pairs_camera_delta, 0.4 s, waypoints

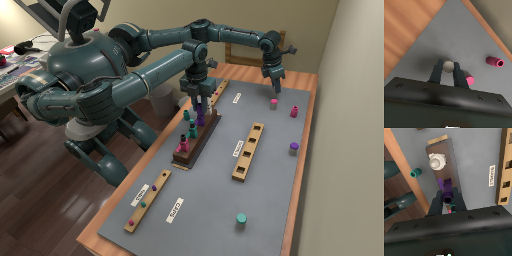R 29 -69 780, 10 73 68, 88 25 -41, 23. L 353 -167 925, 36 67 65, 7 67 -74, 24. Base. Camera 604, -11 -73 -67

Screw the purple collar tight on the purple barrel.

R: position x=-1 y=+0 z=+0 rotation rx=+5.0 ry=+37.7 rz=+34.9 grip=-11 | L: position x=+0 y=+0 z=+0 grip=-11 | base forward=+0 left=+0 turn_left=+0.0
